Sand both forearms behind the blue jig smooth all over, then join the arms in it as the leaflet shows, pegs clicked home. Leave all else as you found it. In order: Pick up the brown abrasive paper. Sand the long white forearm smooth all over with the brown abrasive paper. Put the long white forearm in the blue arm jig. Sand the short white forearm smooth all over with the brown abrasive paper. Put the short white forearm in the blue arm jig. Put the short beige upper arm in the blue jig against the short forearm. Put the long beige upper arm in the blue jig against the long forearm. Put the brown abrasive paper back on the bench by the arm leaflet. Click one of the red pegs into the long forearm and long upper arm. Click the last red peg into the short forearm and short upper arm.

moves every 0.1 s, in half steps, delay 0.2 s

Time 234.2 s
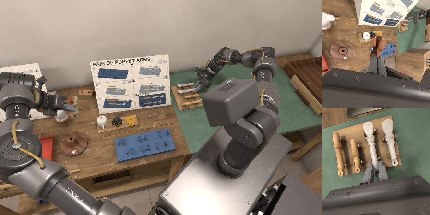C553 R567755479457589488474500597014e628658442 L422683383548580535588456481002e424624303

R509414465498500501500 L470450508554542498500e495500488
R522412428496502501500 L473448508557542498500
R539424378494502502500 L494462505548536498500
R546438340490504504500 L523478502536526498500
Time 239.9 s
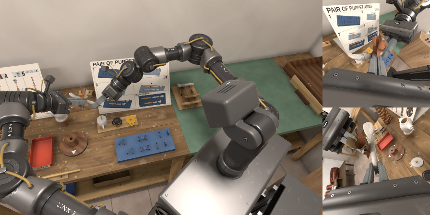C553 R441686390427557462499555584014e550645439 L432681389565557550570480431002e417636294

L496520490
L500510497
L508482512
L504490507
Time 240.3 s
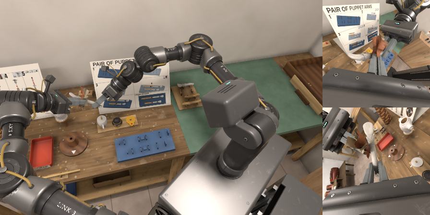C553 R441686390427557462499555584014e550645439 L432680389565557550570480431002e417636294

L498520491
L500510497
L508482512
L504490507
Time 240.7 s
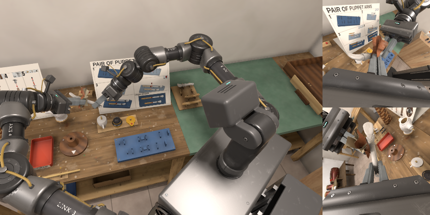C553 R441686390427557462499555584014e550645439 L432681389565557550570480431002e418637294

L498520491
L502512496
L508482512
L504490507
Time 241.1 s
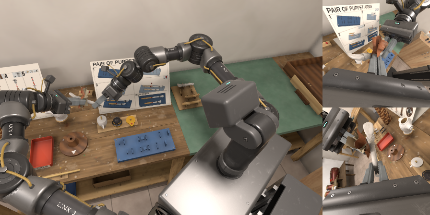C553 R441686390427557462499555584014e550645439 L432681390565557550570480431002e418637294

L498518491
L502510496
L508482512
L504490507
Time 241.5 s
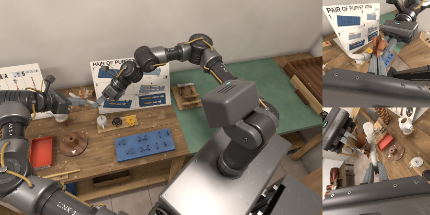C553 R441686390427557462499555584014e550645439 L432681389565557550570480431002e418637294

L498520491
L503510497
L509482513
L504490507
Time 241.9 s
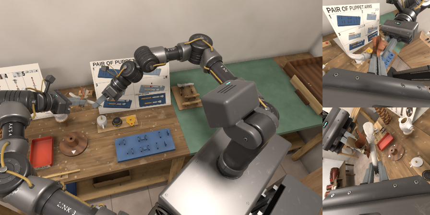C553 R441686390427557462499555584014e550645439 L432681389565557550570480431002e418637294

L498520491
L500510497
L509482513
L505490506
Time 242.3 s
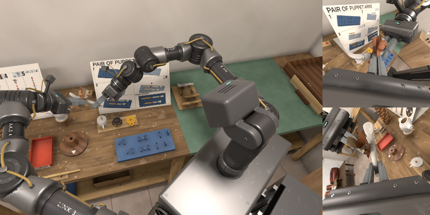C553 R441686390427557462499555584014e550645439 L432681390565557550570480431002e418637295

L501518492
L500510497
L508482515
L504490507
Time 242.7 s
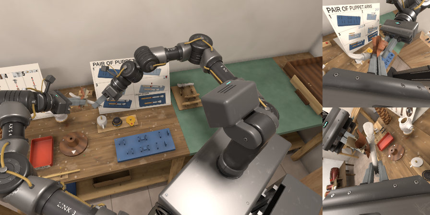C553 R441686390427557462499555584014e550645439 L432681389565557550570480431002e418637295

L499520490
L498522489
L501498502
L505486509
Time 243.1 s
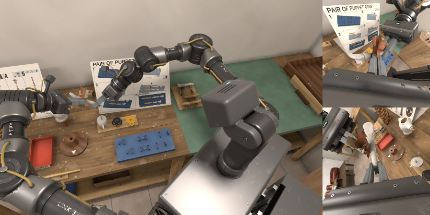C553 R441686390428557462499555584014e550645439 L432681389565557550570480431002e417637294

L508492509
hold
hold
hold
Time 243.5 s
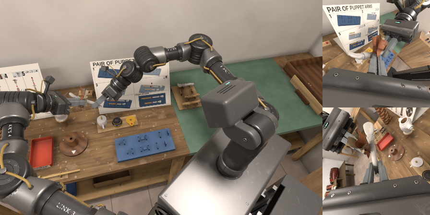C553 R441686390428557462499555584014e550645439 L432679390565557550570480431002e418636295

hold
hold
hold
hold
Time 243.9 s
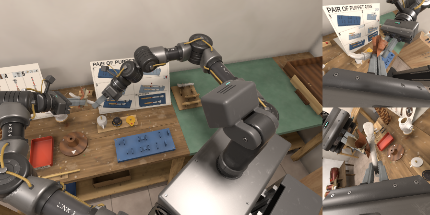C553 R441686390428557462499555584014e550645439 L432679390565557550570480431002e418636295

hold
hold
hold
hold
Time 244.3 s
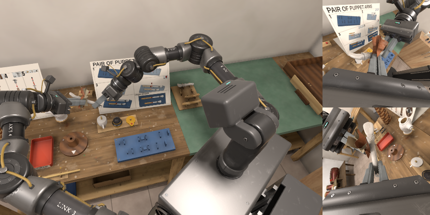C553 R441686390428557462499555584014e550645439 L432679390565557550570480431002e418636295

L502506499
L500512494
L504498502
L510478515
L508490509
L498520491
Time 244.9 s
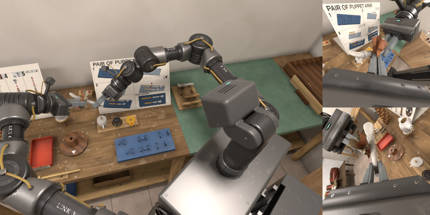C553 R441686390428557462499555584014e550645439 L432679390565556550570480431002e418636296

R500498497 L496516493
L506484510
L506486510
L502516493
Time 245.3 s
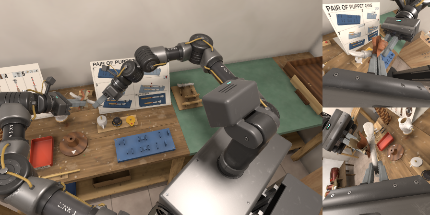C553 R441686390427557462500555584014e550645439 L431680390566556550570480431002e418636296

L500516494
L506486510
L505486509
L499516493
